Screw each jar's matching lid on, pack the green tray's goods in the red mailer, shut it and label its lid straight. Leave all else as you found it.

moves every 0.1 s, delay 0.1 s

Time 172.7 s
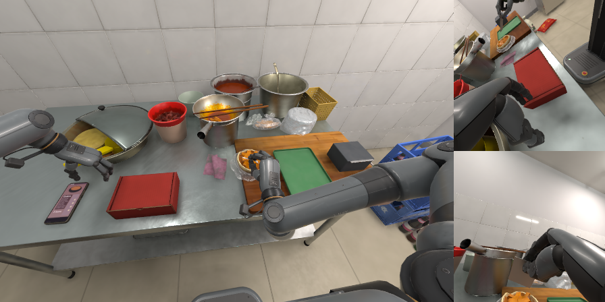C546 R519608348466548581530424557000t517542623i524553624m506554624r486543556e607556301 L385617337475597493408474472066t517495624i527412625m506412625r487460567e376547251 E492546

R432505485504500501500t501505498i500494497m500497498e444548522
R431506485504499501500e448557505
R433506485504500501500t501507498e448555496
R433505485504500501500t501509497i499493497e441542496
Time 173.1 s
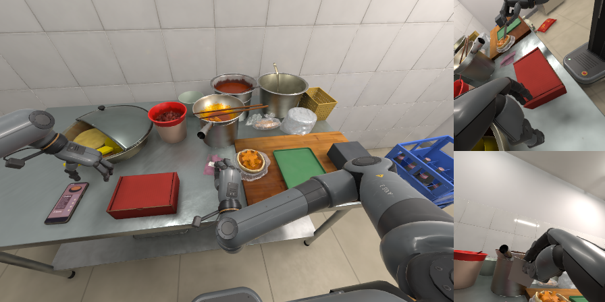C546 R489611342466543584531421553000t517541623i524553624m506554623r486543556e584578311 L385617337475597493408474472066t517495624i527412625m506412625r487460567e376547251 E492546

R432505485504500501500t502510496m500496498e435529496
R432506485504499501500t502511496i499492497m500495498e434522492
R433506485504499501500e436517487
R438507487504499500500e440512483
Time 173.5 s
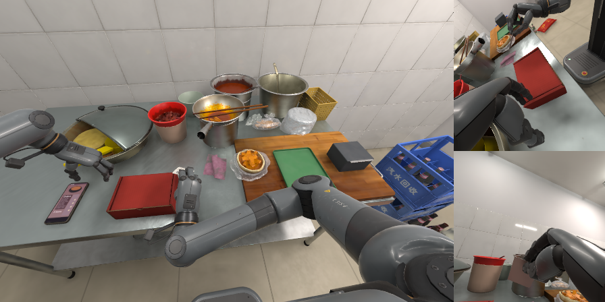C546 R460613335467537587533418547000t517541622i524553624m506554624r486543556e556593308 L385617337475597493408474472066t517495624i527412625m506412625r487460567e376548251 E492546

R444509489e447508480
R451511492501499500500e453505478
R458512495
R464511496e470508474
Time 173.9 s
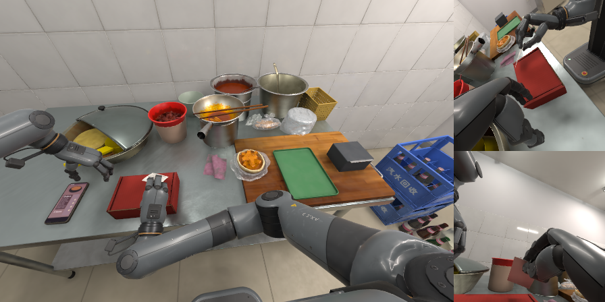C546 R437617330467534588533417544000t517541622i524553624m506554624r486543556e532597299 L385617337475597493408474472066t517495624i527412625m506412625r487460567e376548251 E492546

R476508497e482509479
R490504499
Rt501508497i499493497m500496498
Rt501506499i500494498m500498499
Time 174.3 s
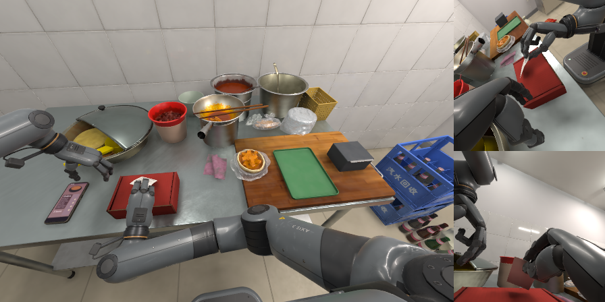C546 R429619329467534588533417545000t517541622i524553624m506554624r486543556e523600291 L385617337475597493408474472066t517495624i527412625m506412625r487460567e376548251 E492546

hold
Rt501506498
R500500500500499499500
R500500501500495495500e511504503
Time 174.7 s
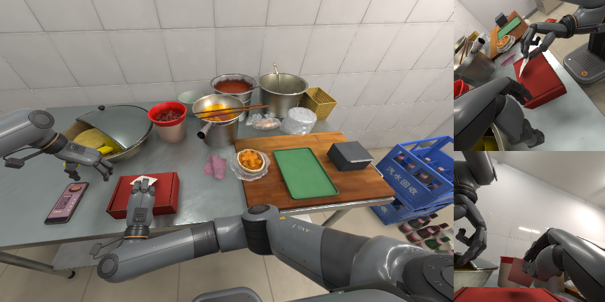C546 R429619329466534588532417545000t517541623i524553624m506554624r486543556e523600291 L385617337475597493408474472066t517495624i527412625m506412625r487460567e376548251 E492546

R499500502500491492500e519506506
R500500502500490490500 L501500500
R499500502500489489500
R498499502500489490500
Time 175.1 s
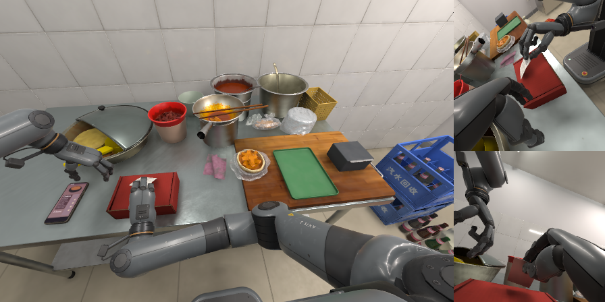C546 R428619330460539583516414548000t517541623i524553624m506554624r486543556e529601293 L385617337475597493408474472066t517495624i527412625m506412625r487460567e376548251 E492546

R498499501500491491500
R499500500500494494500
R500500500
hold
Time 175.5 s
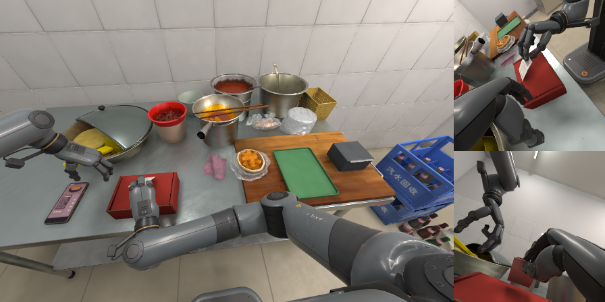C546 R427619330456543579501413549000t517541623i524553624m506554624r486543556e535599299 L385617337475597493408474472066t517495624i527412625m506412625r487460567e376548251 E492546

hold
R498505500499501502500 L516503500
R496510499499502504500 L533505501
R497512497497502503500 L545507501501501499500e500501505
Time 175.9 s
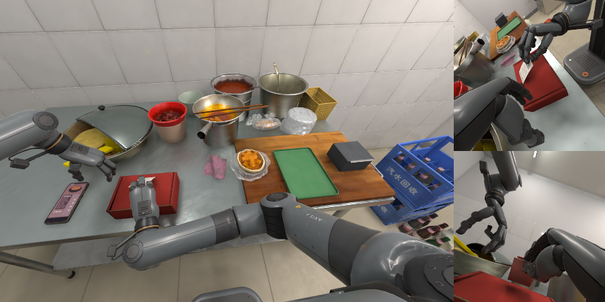C546 R427621330456543578503413549000t517541623i524553624m506554624r486543556e535599298 L390618337476597493408475472066t517495624i527412625m506412625r487460567e376548251 E492546

R499511495495501501500 L549508502
R501510494492500499500 L543509502
R501510495489499499500 L533511502
R501510496486500498500 L523512502
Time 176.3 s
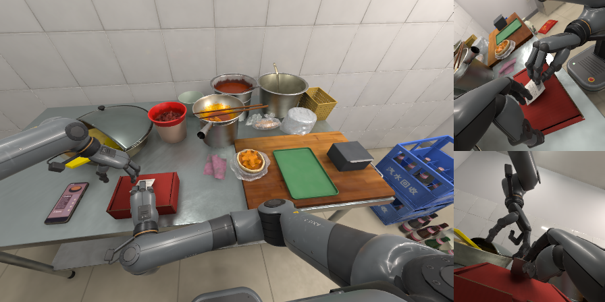C546 R426626328456550575504418557000t517541623i524553624m506554624r486543556e533601295 L408621339476597494407475472066t517495624i527412625m506412625r487460567e377550254 E492546

R500510497485500498500e504502500 L516514501
R500506498490500499500 L509514500
L503513500
L500507500
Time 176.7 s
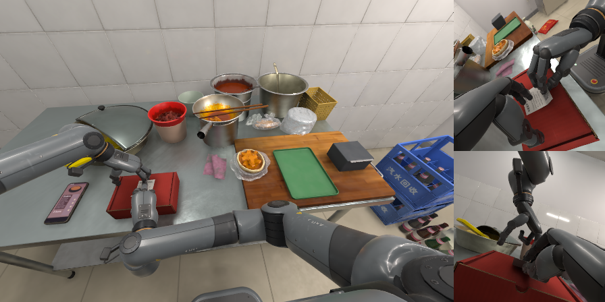C546 R426630326457563565503429570000t517541623i524553624m506554624r486543556e535602295 L414627339476597494407475472066t517495624i527412625m506412625r487460567e378553256 E492546

hold
hold
L500500500
hold
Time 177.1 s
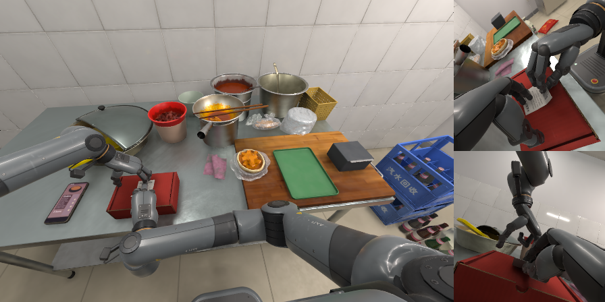C546 R426630326457563565502429570000t517541623i524553624m506554624r486543556e535602295 L414628339476597494407476472066t517495624i527412625m506412625r487460567e378554257 E492546

L500502500
L499504500
L499504499
L499505499
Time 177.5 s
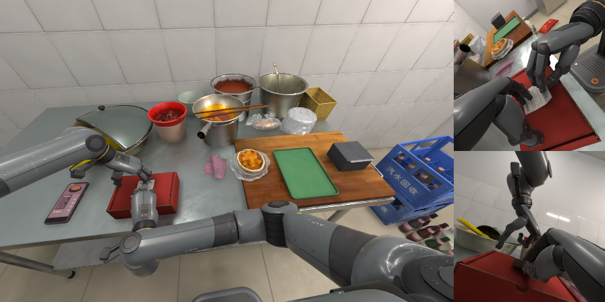C546 R426630327457563565502429570000t517541623i524553624m506554624r486543556e535602295 L414629339477597494407476472066t517495624i527413625m506412625r487460567e378554257 E492546

hold
Li500499499
hold
hold
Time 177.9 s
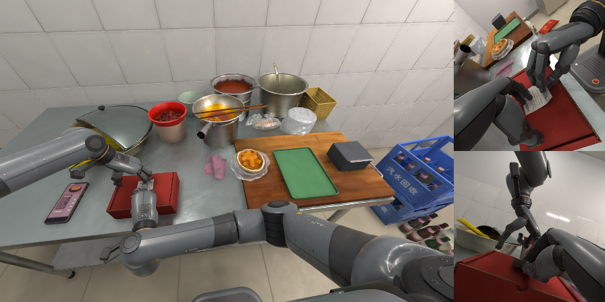C546 R426630327457562565502429570000t517541623i524553624m506554624r486543556e535602295 L414629340477597494407477472066t517495624i527413624m506412624r487460567e378555257 E492546

Li500498500
hold
Rt501505499i500496499
Rt500502500i500499500m500499500 Lm500499501
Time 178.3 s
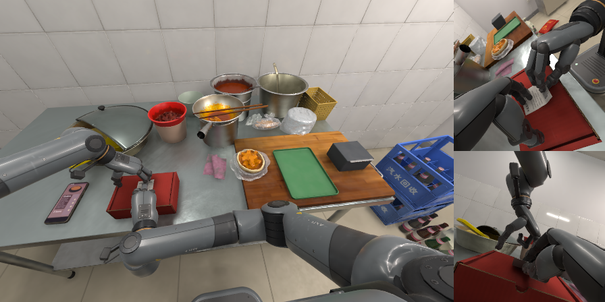C546 R426630327457562565502429570000t517541623i524553624m506554624r486543556e535602295 L414629340477597495407477472066t517495624i527413624m506412624r487460567e378555257 E492546

Rt500499500i500501500m500501500 L498505499i500498501
Rt500499500i500501500m500502500
Rt500498500i500502500m500502500
Rt500497500i500503500m500503500 Li500498500
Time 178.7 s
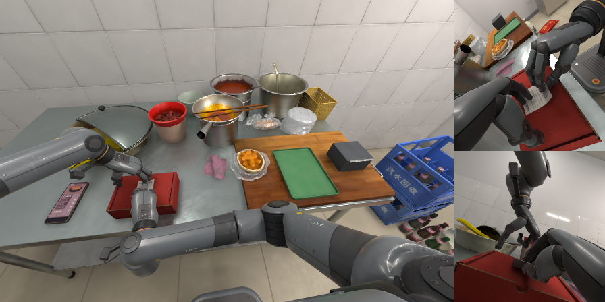C546 R426630327457562565503429570000t517539623i524554624m506556624r486543556e535602295 L414629340477597495407477472066t517495624i527413625m506412625r487460567e377555257 E492546

Rt500494500i501507500m500506500r500499502 Li500497500
Rt500490500i501509500m500507500r500499505
Rt501490499r500499505 L499505499
Rt501491499m500503500r500499505
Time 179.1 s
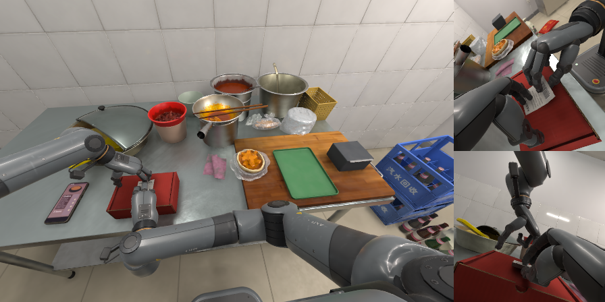C546 R426630327457562565503429570014t516531623i525562624m506562624r487542559e535602295 L414629340477597495407477472066t517495624i527413625m506412625r487460567e377555257 E492546

Rt501494500i500502500r500499505
Rr500499504 Lm500499500
Rt501495501r500499503
hold
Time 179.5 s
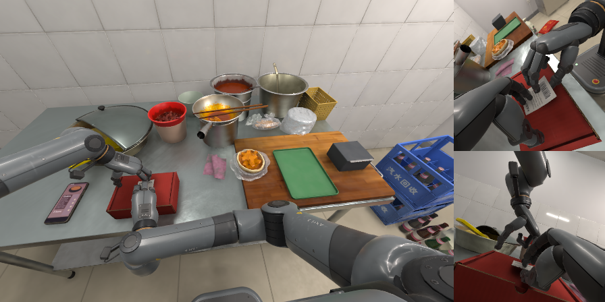C546 R426629327457562566503428570020t517528622i525564624m506564624r487541565e535602295 L414629339477597495407477472066t517495624i527413625m506412625r487460567e377555257 E492546

Rt501496501 Li500496499
Rr500500501
Rt501497502
hold
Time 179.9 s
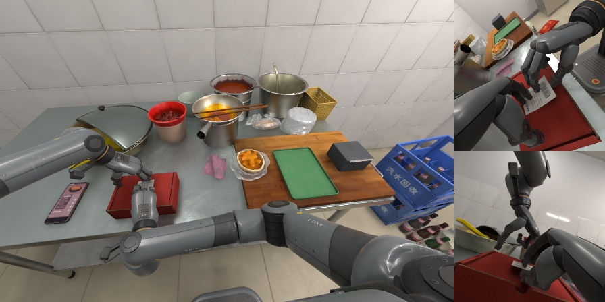C546 R426629327457562566503428570020t517527623i525565624m506564624r487540567e535602295 L414629339477597495407477472066t517495624i527412624m506412624r487460567e377555257 E492546

hold
R499501498
R499502497 Li500497500
R500501495
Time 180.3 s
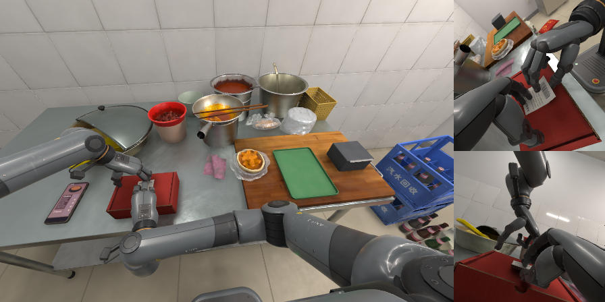C546 R426629326457562566503428570019t517529624i525565624m506564624r487540567e535602295 L414629339477597495407477472067t517495624i527412624m506412624r487460567e377555256 E492546

R500501494 L499505499
R500500494t500495501 Li500497501
R500501497 Lm500499501
R500501497t499497500
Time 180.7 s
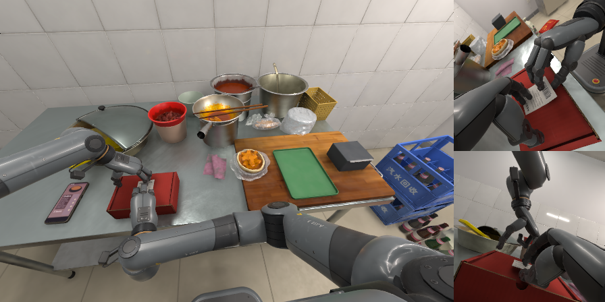C546 R426629324457562565502428570020t518528624i525565624m506564624r487540567e535603295 L414629340477597495407477472067t517495624i527412625m506412624r487460567e377555257 E492546

R500502497t498497500 Li500498500
hold
hold
R500501501 L499505499
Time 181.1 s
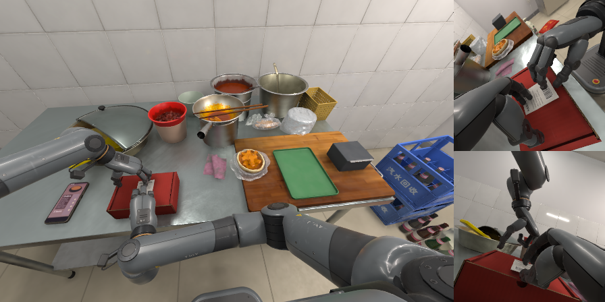C546 R426629323457562565503429570020t517528624i525565624m506564624r487540567e535603294 L414629340477597495407477472067t517495624i527412625m506412625r487460567e377555257 E492546

hold
Rt498497500 Li500498499
R500501500
R500501498
R500501497
R500501497
Rt499497501 L499505499
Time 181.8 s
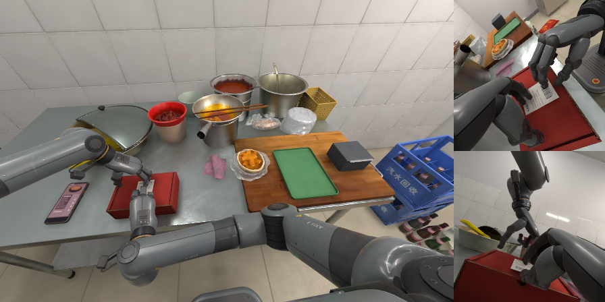C546 R427630322457562565503429570019t516528623i525565624m506564624r487540567e535603294 L414629340477597495407477472067t517495624i527411624m506412624r487460567e377555257 E492546

Li500499500
hold
Li500499501
hold
R500501499 Li500499501
R500501498 Lm500498500
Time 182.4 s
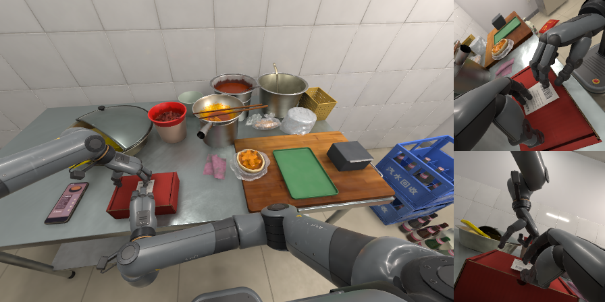C546 R427630322457562565503429570019t516529624i525565624m506564624r487540567e535604294 L414629340477597495407477472067t517495624i527412625m506412625r487460567e377555257 E492546

R500501497
R500500497 Li500500499
Rt500496500
hold
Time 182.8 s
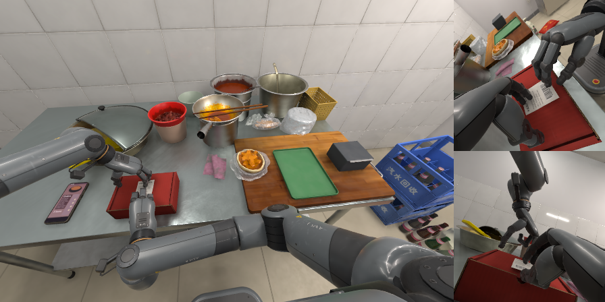C546 R427629320457562565502429570019t516529624i525565624m506564624r487540567e535604293 L414629340477597495407477472067t517495624i527412625m506412625r487460567e377555257 E492546

hold
Rt500497501
Rt500498501
hold
R499501500 Li500500501
R499501499
R500501497
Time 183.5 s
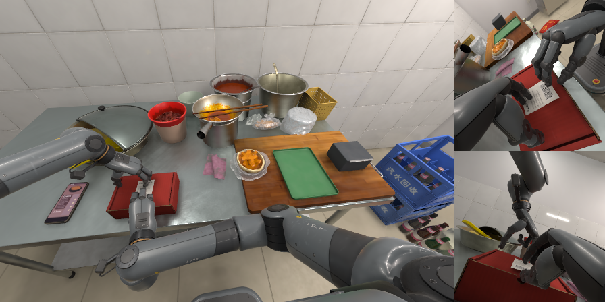C546 R427629320457562565503429570020t516528624i525565624m506564624r487540567e535604293 L414629340477597495407477472067t517495624i527412625m506412624r487460567e377555257 E492546

R500501497t501498500 Lm500499501
R500501498t501500500
Rt500502499
hold
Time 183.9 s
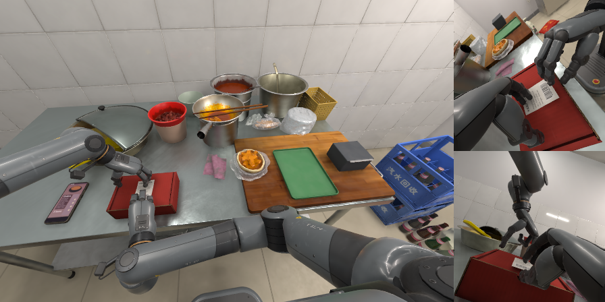C546 R427630319457562565503429570021t517527624i525565624m506564624r487540567e535604293 L414629340477597495407477472067t517495624i527412625m506412625r487460567e377555257 E492546

hold
Rt500501500
hold
R499501501 Li500500499
hold
R499500501 Lm500499500
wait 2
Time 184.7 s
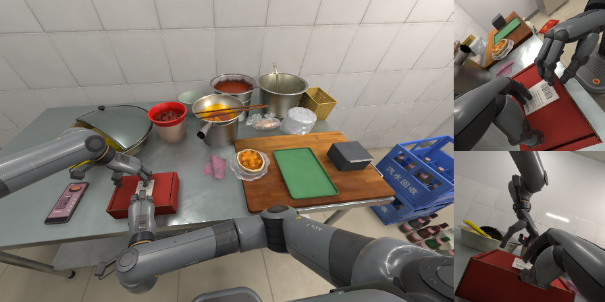C546 R427630319457562565503429570019t517529623i525565624m506564624r487540567e535604293 L414629340477597495407477472066t517495624i527412624m506412624r487460567e377555257 E492546

R505495494500498500500 Li500500501
R513489487500496500500e516497509
R527483484500492500500e533494518
R538479485500488500500e548490522 Lm500499501
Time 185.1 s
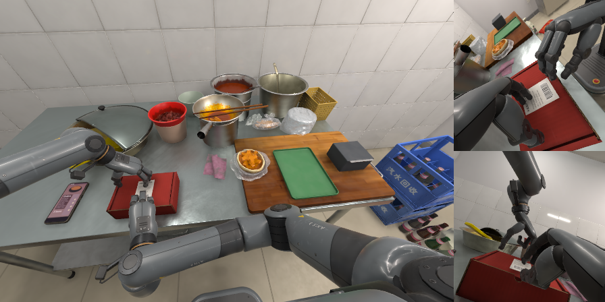C546 R430627316455562564501429570019t517529623i525565624m506564624r487540567e538604295 L414629340477597495407477472067t517495624i527412625m506411624r487460567e378555257 E492546

R539480487500488500500e549488520
R532484489500490500500e540487515
R517492494
R505498498500498500500
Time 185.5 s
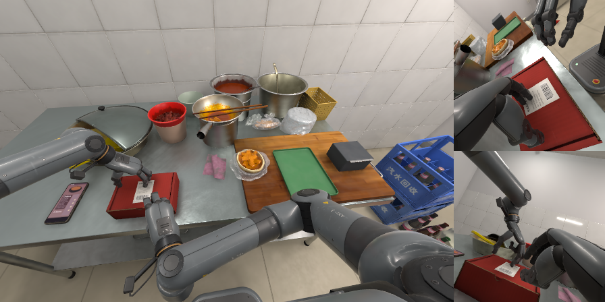C546 R444619309445562556489429569019t517529623i525565624m506564624r487540567e557599303 L413629340477597495407477472066t517495624i527413625m506412625r487460567e377555257 E492546

R499500500
hold
hold
Li500499499
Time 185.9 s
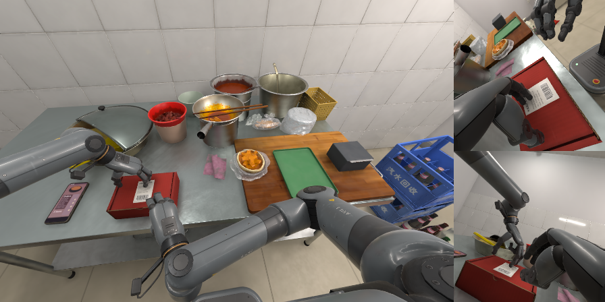C546 R446618309444562555488429569019t517529623i525565624m506564624r487540567e559598304 L414629340477597495407477472066t517495624i527412625m506412625r487460567e377555257 E492546

L498505496
L499504490
L500504485
L501503483i500500501
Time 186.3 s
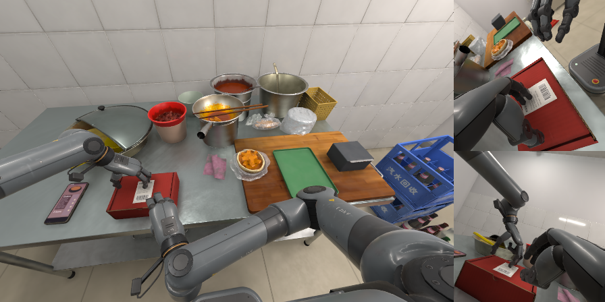C546 R446618309444562555488429569019t517529623i525565624m506564624r487540567e559598303 L414629337477597495407477472067t517495624i527412624m506412625r487460567e377554255 E492546

L501503483i500500501
L501503484
L501503484
L502502484
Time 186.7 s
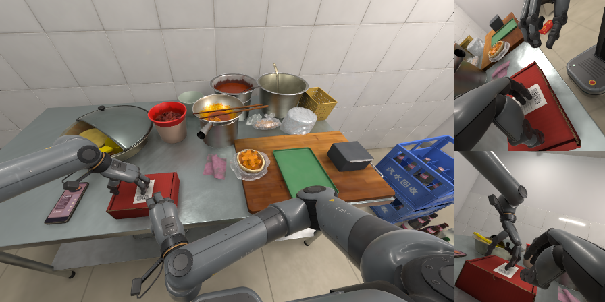C546 R446618309444562555488429569019t517529623i525565624m506564624r487540567e559598303 L415629331477597495407476472067t517495624i527412625m506412625r487460567e376551250 E492546

L501502487
L500502493
Lm500499500
hold
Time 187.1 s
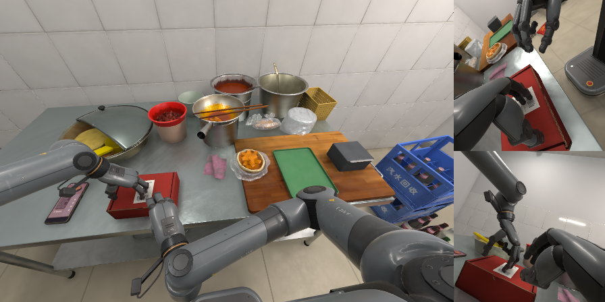C546 R446618309444562555488429569019t517529623i525565624m506564624r487540567e559598303 L415630327477597495407476472067t517495624i527412625m506412625r487460567e375549247 E492546

hold
L497486501
L491474503
L475476510
L460485516m500501500
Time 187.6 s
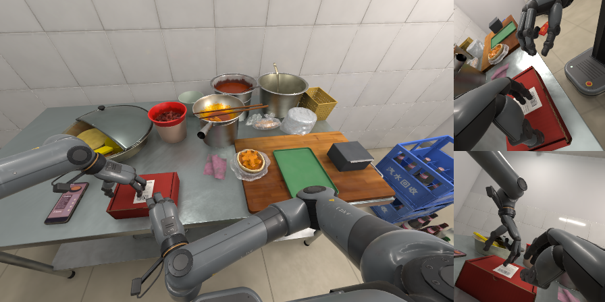C546 R446619309444562555488429569019t517529623i525565624m506564624r487540567e559598303 L413624327476597494407476472067t517495624i527412625m506411625r487460567e375547246 E492546

L452490519
L452492520
L459493517
L469494513
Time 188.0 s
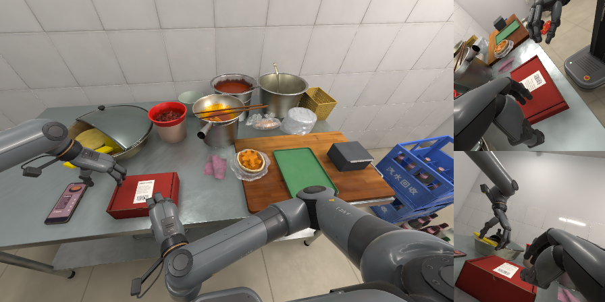C546 R446618309444562555488429569019t517529623i525565624m506564624r487540567e559598303 L395619334477597494407476472067t517495624i527412625m506412625r487460567e376547248 E492546

L483496506
hold
hold
L500500500
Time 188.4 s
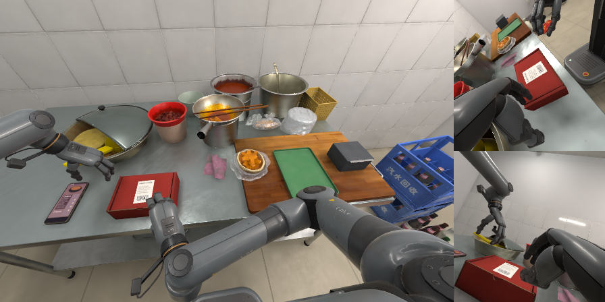C546 R446618309444562555488429569019t517529623i525565624m506564624r487540567e559598303 L386617338477597494407476472067t517495624i527412625m506412625r487460567e376549251 E492546

hold
R502499500t500496500i500504500m500504500
R511495501500497500500t500491500i501509500m500510500
R522491503500494500500t500486500i501514500m500514500
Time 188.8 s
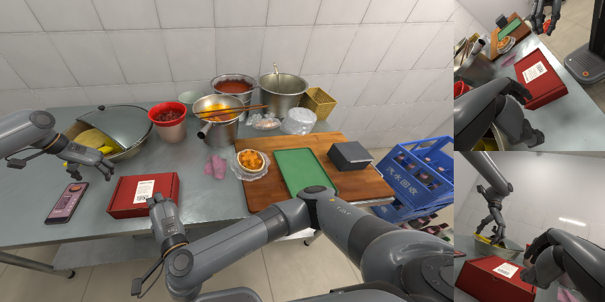C546 R447618309444562554487429569023t517527623i525567624m506566624r487540567e560598303 L386617338476597494407476472067t517495624i527412625m506412625r487460567e376549251 E492546

R529488504500492500500t500488500i501512500m500512500
R530487504500492500500
R528488504500492500500e538471508
R524490503501493500500
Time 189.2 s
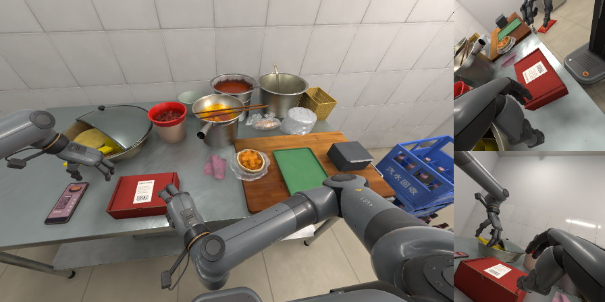C546 R459613310438563548480429567049t517514623i527580624m506580624r487540567e574590307 L386617338476597494407476472067t517495624i527412625m506412625r487460567e376549251 E492546

R514494502500496500500
hold
R500500501500500500500
hold
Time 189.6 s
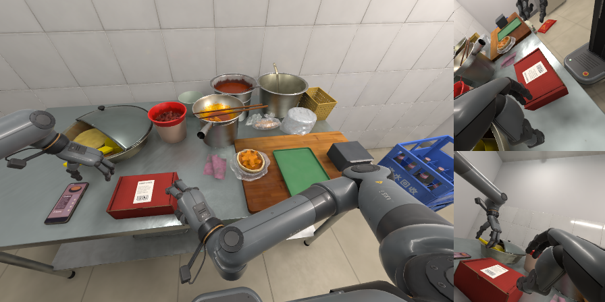C546 R464611311436563544476429566050t517514623i527580624m506580624r487540567e583583308 L386617338476597494407476472067t517495624i527412625m506412625r487460567e376549251 E492546

R500500500
hold
hold
hold
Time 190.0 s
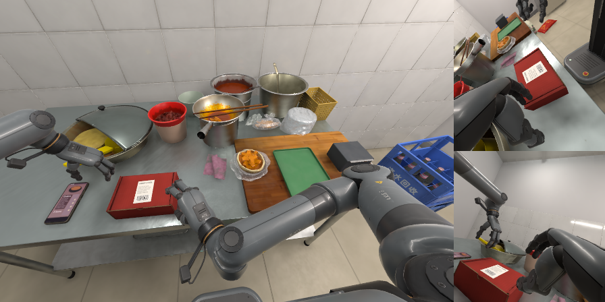C546 R464611311436562544476429566050t517513623i527580624m506580624r487540567e583583308 L386617338476597494407476472067t517495624i527412625m506412625r487460567e376549251 E492546

hold
hold
hold
hold
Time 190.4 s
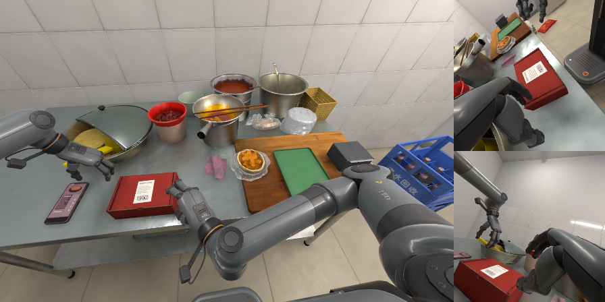C546 R464611311436562544476429566050t517513623i527580624m506580624r487540567e583583308 L386617338476597494407476472067t517495624i527412625m506412625r487460567e376549251 E492546

done
